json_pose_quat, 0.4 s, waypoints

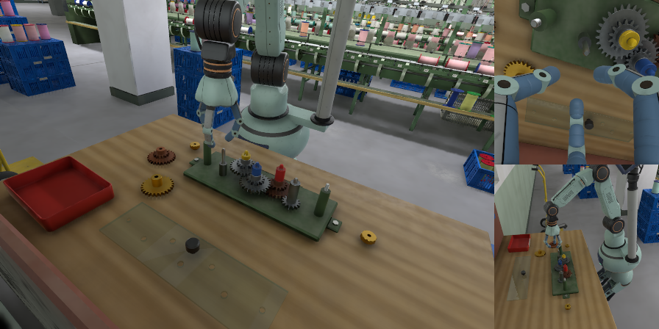R 393 94 144, 1 -1 -100, 20 98 -1, 43, tips 0 -29 146, 26 15 146, -25 15 147. Base. Camera 841 449 446, -72 -42 -55, -54 84 8
{"arm": {"position": [0.393, 0.094, 0.144], "rotation": [0.003, 0.099, 0.995, -0.003], "gripper": 0.043, "thumb": [0.000, -0.029, 0.146], "index": [0.026, 0.015, 0.146], "middle": [-0.025, 0.015, 0.147]}, "base": [0.000, 0.000, 0.000]}

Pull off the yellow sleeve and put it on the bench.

{"arm": {"position": [0.344, 0.141, 0.134], "rotation": [0.002, 0.232, 0.973, 0.000], "thumb": [0.000, -0.030, 0.146], "middle": [-0.026, 0.015, 0.147]}}
